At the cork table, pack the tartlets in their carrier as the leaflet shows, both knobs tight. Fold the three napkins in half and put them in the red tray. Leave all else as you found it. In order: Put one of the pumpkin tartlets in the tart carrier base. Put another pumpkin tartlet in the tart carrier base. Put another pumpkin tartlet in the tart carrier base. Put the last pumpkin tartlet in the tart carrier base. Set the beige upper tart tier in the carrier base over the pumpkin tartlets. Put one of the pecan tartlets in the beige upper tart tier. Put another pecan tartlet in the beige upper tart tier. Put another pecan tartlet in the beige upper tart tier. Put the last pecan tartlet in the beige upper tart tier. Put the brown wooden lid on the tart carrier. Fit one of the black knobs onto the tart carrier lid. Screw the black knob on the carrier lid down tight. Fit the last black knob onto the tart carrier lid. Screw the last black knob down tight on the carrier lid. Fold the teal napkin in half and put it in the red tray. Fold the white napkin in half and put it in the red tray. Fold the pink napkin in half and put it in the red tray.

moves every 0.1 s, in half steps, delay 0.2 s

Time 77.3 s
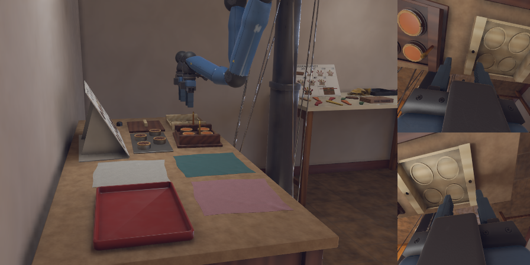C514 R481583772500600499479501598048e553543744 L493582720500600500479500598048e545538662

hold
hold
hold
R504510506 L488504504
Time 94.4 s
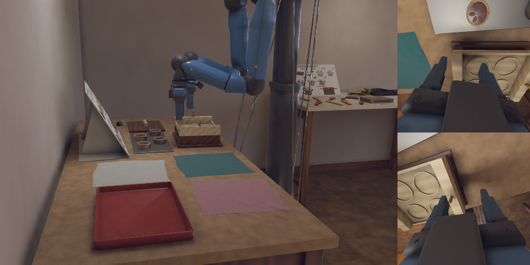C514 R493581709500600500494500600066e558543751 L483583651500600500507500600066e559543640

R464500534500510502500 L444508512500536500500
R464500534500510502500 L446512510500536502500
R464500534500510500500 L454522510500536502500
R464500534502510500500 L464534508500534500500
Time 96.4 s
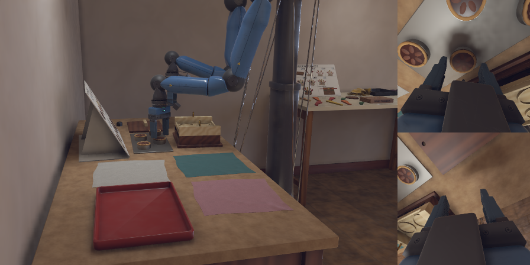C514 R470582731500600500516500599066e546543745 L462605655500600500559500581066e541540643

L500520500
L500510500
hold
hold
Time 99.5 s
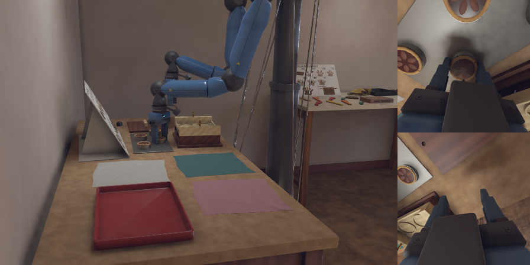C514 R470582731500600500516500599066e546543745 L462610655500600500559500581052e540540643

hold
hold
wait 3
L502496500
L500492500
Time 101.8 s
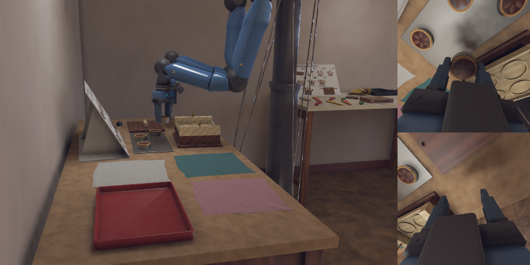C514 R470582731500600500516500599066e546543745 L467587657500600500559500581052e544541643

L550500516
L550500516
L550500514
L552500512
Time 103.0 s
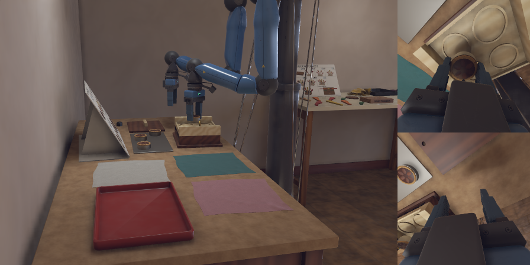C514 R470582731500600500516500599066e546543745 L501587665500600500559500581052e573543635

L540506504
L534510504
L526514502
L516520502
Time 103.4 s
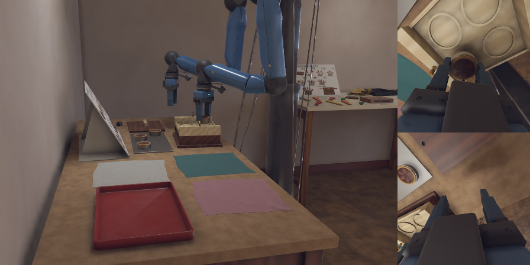C514 R470581731500600500516500599066e546543745 L511588666500600500559500581052e581541631

L508522502
L504518500
L500514500
L500510500
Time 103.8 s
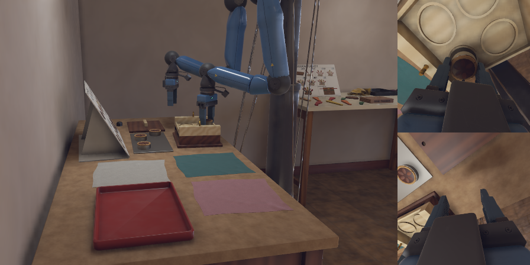C514 R470581731500600500516500599066e546543745 L514592666500600500559500581052e584541628

hold
hold
L500500500
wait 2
L500502500
L500504500
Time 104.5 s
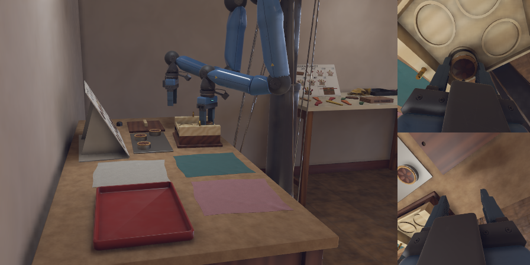C514 R470582731500600500516500599066e546543745 L514594666500600500559500581052e584540628

L500506500
L500506498
L500506498
L500504500
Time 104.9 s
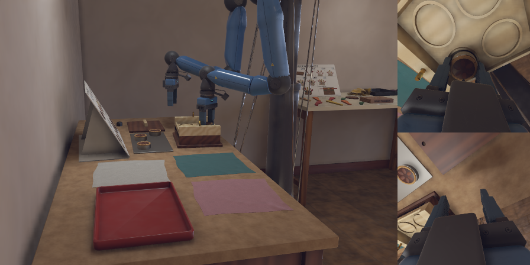C514 R470582731500600500516500599066e546543745 L514595666500600500559500581052e584540628

hold
L500500500
hold
L500500500
L500500500500500500512
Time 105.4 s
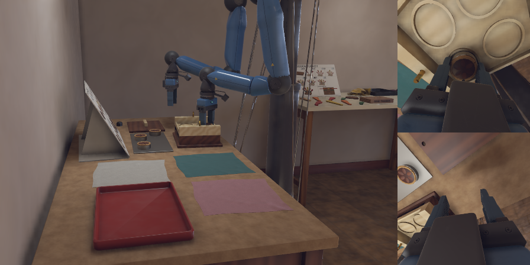C514 R470582731500600500516500599066e546543745 L514596666500600500559500581052e585540628

hold
hold
hold
hold
hold
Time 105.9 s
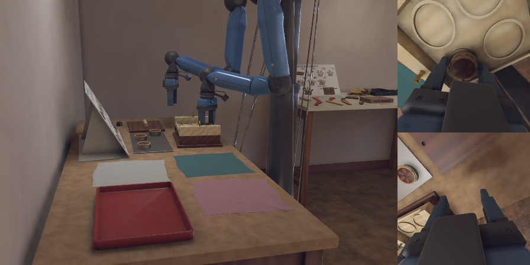C514 R470582731500600500516500599066e546543745 L514596666500600500559500581064e585540628

L500486500
L500472500
L496460500
L488454498
L464460496
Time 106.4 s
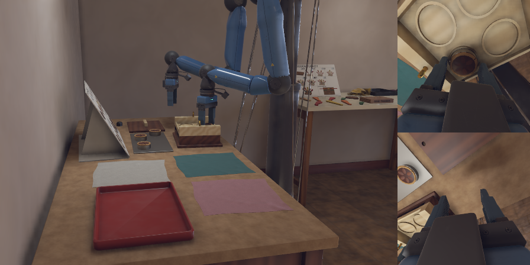C514 R470582731500600500516500599066e546543745 L514592666500600500559500581064e584540628

L438474494
L420488493
L412496491
L410500487
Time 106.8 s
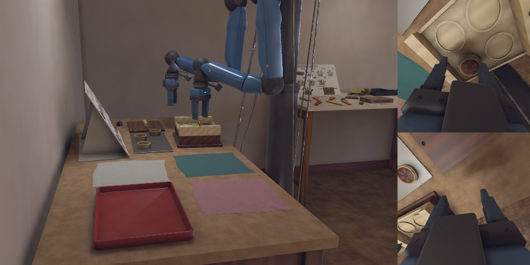C514 R471581731500600500516500599066e546543745 L504585665500600500559500581064e578542633

L412502481500500500500
L418502469
L424504457
L426506449
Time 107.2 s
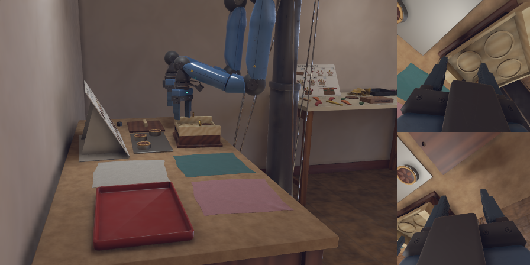C514 R470582731500600500516500599066e546543745 L487585662500600500559499581064e562543640

L426506447
L426506447
L428506447
L428506447
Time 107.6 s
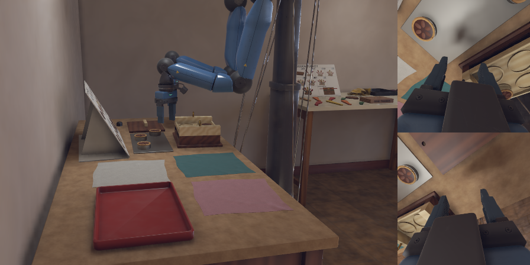C514 R470581731500600500516500599066e546543745 L468587650501600501559499581064e548542641

L430508449
L438520454
L452536464
L474548480
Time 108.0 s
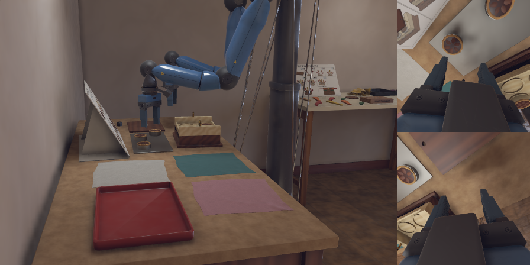C514 R470582731500600500516500599066e546543745 L452589638500600501559499581064e533537639

L492550496
L500542502
L502530502
L502516500
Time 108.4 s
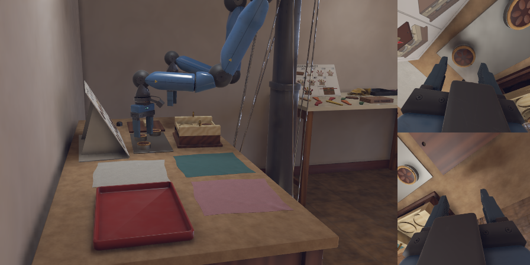C514 R470582731500600500516500599066e546543745 L447599634501600500559499581064e527535637

hold
L500500500
hold
L500502500
L500510500
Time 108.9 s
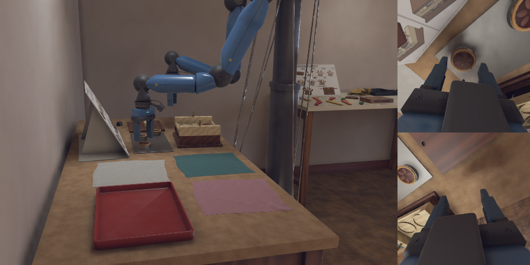C514 R470582731500600500516500599066e546543745 L447602634500600500559500581064e527535637

L502518500
L502524500
L500528500
L498524500
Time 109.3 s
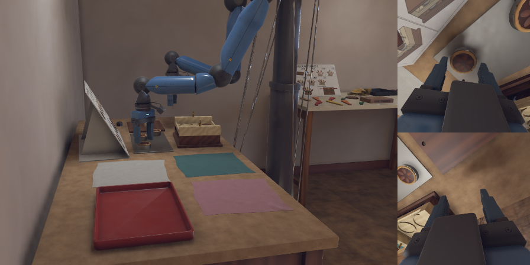C514 R470582731500600500516500599066e546543745 L447605634500600500559500581064e526535637

L500520500
L502512500
hold
hold
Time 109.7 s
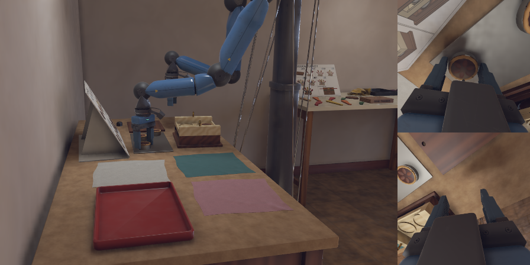C514 R470582731500600500516500599066e546543745 L447610634500600500559500581064e525534637

L502500500500502500497
L500500500500502500496
L500500500
hold
L500500500500500500497
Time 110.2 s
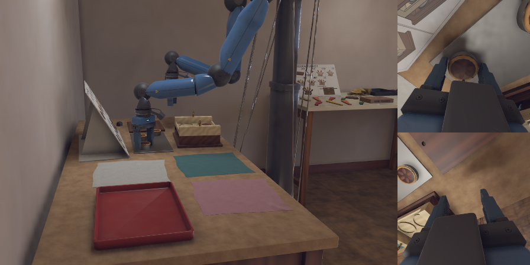C514 R470582731500600500516500599066e546543745 L447611634500600500560500580062e525534637

hold
L500498500500500500497
hold
hold
hold
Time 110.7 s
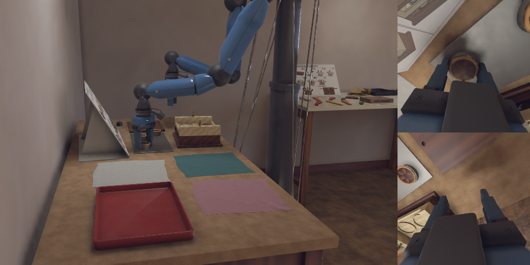C514 R470582731500600500516500599066e546543745 L447610634500600500560500580057e525534637

hold
L502500500500500500497
hold
hold
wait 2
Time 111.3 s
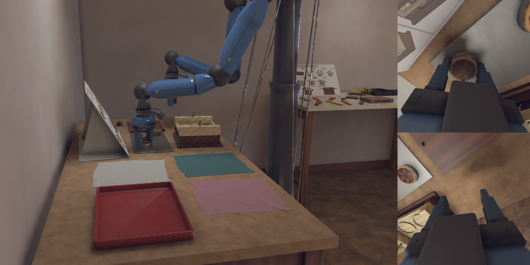C514 R470582731500600500516500599066e546543745 L447611634500600500560500580054e525534637

hold
L500498500500500500497
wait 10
L500496500
L500492500
L500488500
L500484500
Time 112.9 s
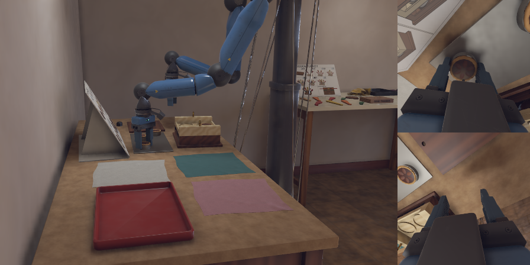C514 R470582731500600500516500599066e546543745 L447610634500600500560500580052e525534637

L500480500
L502476500
L500472500
L500470500
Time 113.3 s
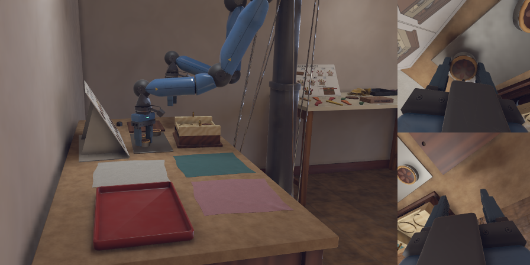C514 R470582731500600500516500599066e546543745 L447607634500600500560500580052e526534637

L500464502
L504462504
L512462508
L522464514
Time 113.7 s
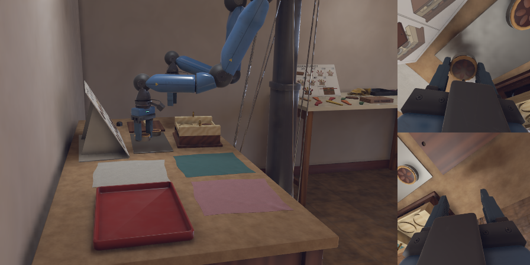C514 R470582731500600500516500599066e546543745 L447600634500600500560500580052e527535637

L532472522
L540478526500498500500
L544480526
L542480528
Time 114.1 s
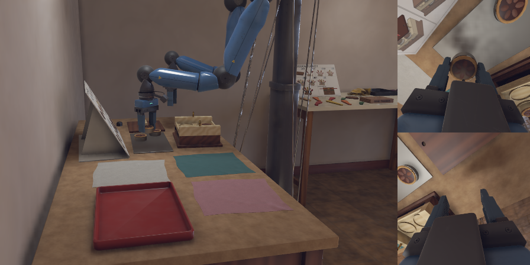C514 R470582731500600500516500599066e546543745 L452593637500600500560500580052e532537638

L542482528
L542484528
L544488528
L546494528
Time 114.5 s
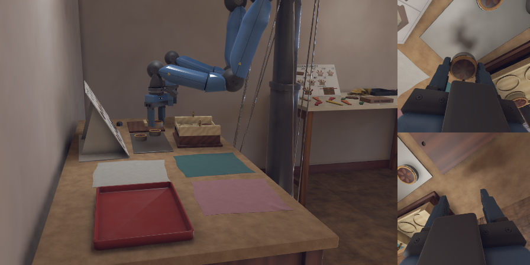C514 R470582731500600500516500599066e546543745 L461588643500600500559500581052e541540640

L546498528
L546498528
L546498528
L546500528
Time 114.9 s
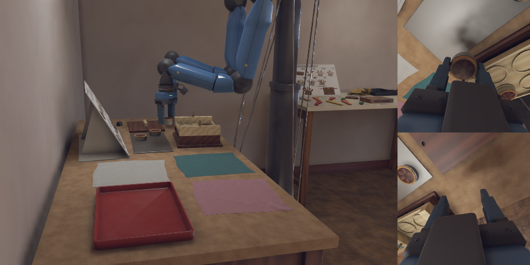C514 R470582731500600500516500599066e546543745 L471587650500600500559500581052e549542641

L548500526
L548500526
L544500526
L540500524
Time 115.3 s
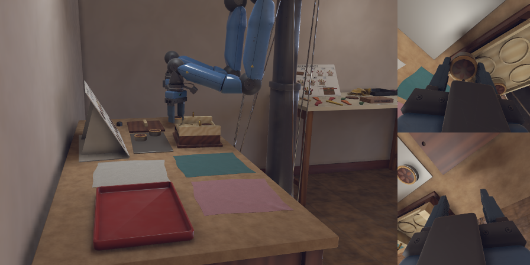C514 R470582731500600500516500599066e546543745 L481587656500600500559500581052e559543640

L536504522
L530510518
L520518512
L512522506
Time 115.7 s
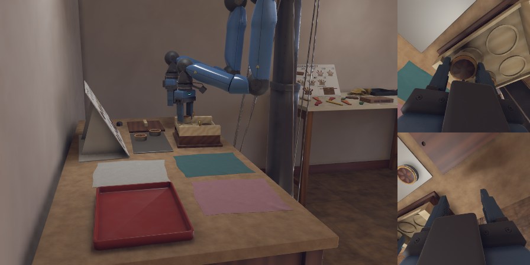C514 R470581731500600500516500599066e546543745 L491587661500600500559500581052e566543638

L506522504
L502518502
L500514500
L500510500
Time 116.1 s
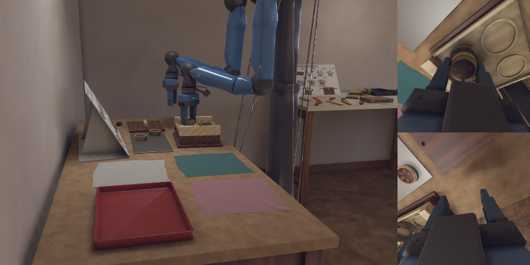C514 R470581731500600500516500599066e546543745 L494592663500600500559500581052e569543637

hold
hold
hold
L502502500
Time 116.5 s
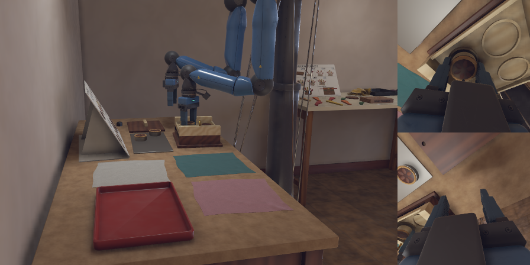C514 R470582731500600500516500599066e546543745 L494594663500600500559500581052e569543637

L502504500
L500506500
L500508498
L500506498
L500504500
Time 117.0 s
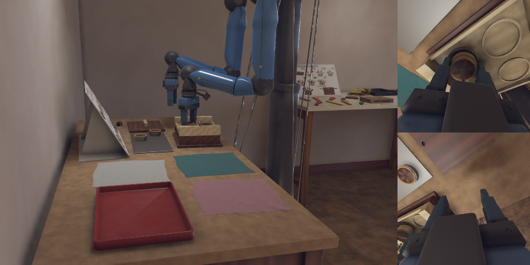C514 R470582731500600500516500599066e546543745 L494595663500600500559500581052e569543637

hold
hold
L500500500
hold
